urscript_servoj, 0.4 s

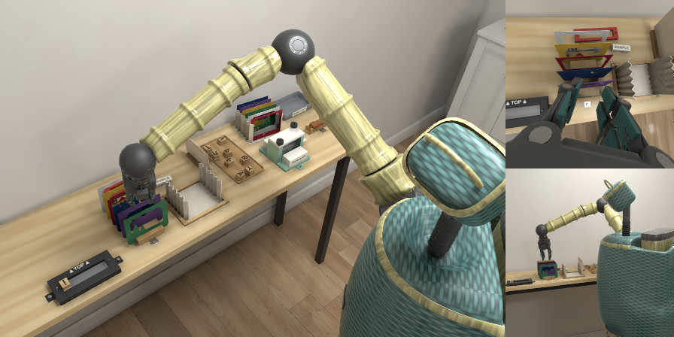R joints 131 24 48 98 104 77 118, 799 -145 181, 21 -35 -91, -85 -52 0, 37. Torso joints 505. Base. Camera 327 723 1179, 13 -72 -68, -97 -23 6
servoj([2.2927, 0.4139, 0.8427, 1.7123, 1.8176, 1.3521, 2.0620])
rq_move(170)
set_torso([0.505])
set_base([0.000, 0.000, 0.0000])

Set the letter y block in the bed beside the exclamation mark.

servoj([2.3853, 0.6779, 0.8104, 1.9576, 1.6572, 1.2307, 1.6685])
set_base([0.000, 0.000, 0.0001])
